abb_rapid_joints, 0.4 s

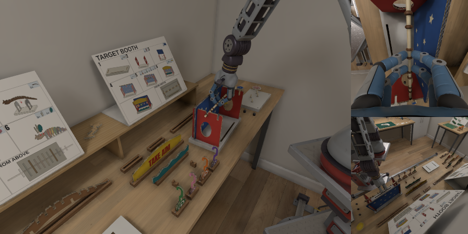R joints 72 31 121 10 19 -33, 405 -475 959, 10 -14 -98, 66 -73 17, 7, tips 18 -11 147, 18 12 147, -18 11 146, -18 -11 146. Torso joints 495. Base. Camera 783 239 1387, -20 -81 -55, -97 25 -2
MoveAbsJ [72.0,30.6,121.3,9.8,19.0,-33.3], vmax, fine, tool0;
g_MoveTo 6.5;
Set_thumb [18.3,-11.0,146.6];
Set_index [18.4,11.5,146.7];
Set_middle [-18.4,11.0,146.2];
Set_ring [-18.4,-10.9,146.2];
Set_torso [495.1];
Set_base [0.0,0.0,0.0];

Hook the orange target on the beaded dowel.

g_MoveTo 17.1;
Set_thumb [18.3,-16.7,146.5];
Set_index [18.4,17.2,146.7];
Set_middle [-18.4,16.7,146.2];
Set_ring [-18.4,-16.6,146.2];
